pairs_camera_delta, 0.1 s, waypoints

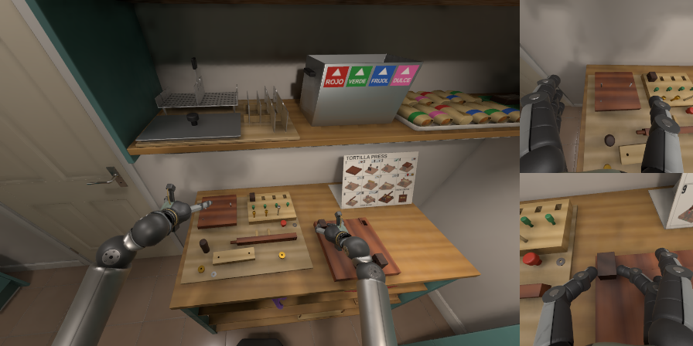R 301 246 806, -7 -2 100, 100 -5 7, 28, tips 0 -23 144, 23 77 145, 0 23 146, -23 81 144. L -270 116 659, -1 -11 99, 100 0 1, 126, tips 0 76 145, 23 -74 147, 0 -74 147, -23 -74 147. Base. Head 0 41. Camera 797, 0 -75 -66

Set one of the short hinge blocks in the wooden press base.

R: position x=+3 y=-9 z=-33 rotation rx=+0.1 ry=-0.2 rz=-0.1 grip=+3 thumb thumb_x=+0 thumb_y=-2 thumb_z=+0 index index_x=+0 index_y=+9 index_z=-5 middle middle_x=+0 middle_y=+0 middle_z=+0 ring ring_x=+0 ring_y=+8 ring_z=-4 | L: position x=+0 y=+0 z=+0 rotation rx=-0.4 ry=-0.2 rz=+0.8 | base forward=+0 left=+0 turn_left=+0.0 | head pan=-0.3 tilt=+0.1
